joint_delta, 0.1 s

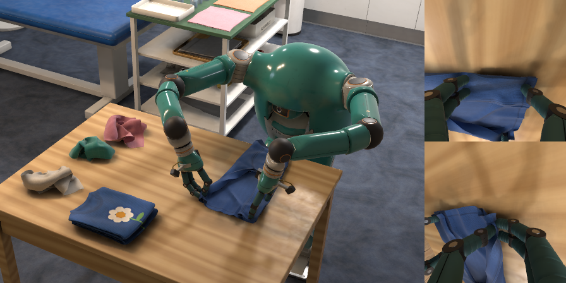R joints 119 52 -71 64 -70 79 -45, 662 -93 803, 0 41 -91, -15 -90 -41, 0, tips 0 -7 142, 12 8 144, -12 9 145. L joints 124 52 -79 70 -72 82 45, 631 87 800, -3 -24 -97, 100 -1 -3, 84, tips 0 51 146, 12 -50 146, -12 -49 146. Torso joints 275. Base. Camera 1997 579 1978, -75 -36 -55, -45 89 2

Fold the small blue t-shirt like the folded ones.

R500499500498500500499500t500522487i500482491m500481491 L498498499497501500498501t500500500i500501501m500500500
